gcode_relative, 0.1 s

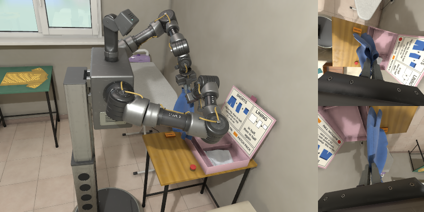R 505 23 390, 15 67 -73, -96 -7 -26, 7. L 495 99 409, 26 7 -96, 96 6 27, 6. Base. Camera 4 -1035 1049, 23 82 -53, 97 -22 9

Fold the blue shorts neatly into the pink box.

T1 G91 G1 X-0.4 Y-0.1 Z-0.7 A0.0 B0.0 C0.0 S4.5
T2 G91 G1 X0.0 Y0.0 Z0.0 A0.0 B0.0 C0.0 S3.7
